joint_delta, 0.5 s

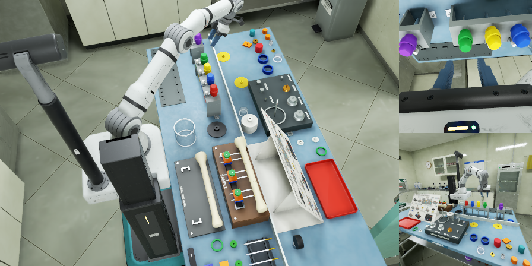R joints 51 58 46 18 98 -142, 519 -461 257, 1 47 -88, -100 0 -1, 42. Torso joints 614. Base. Camera -826 -175 1466, 56 -8 -82, -21 -98 -5

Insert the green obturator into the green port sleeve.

done
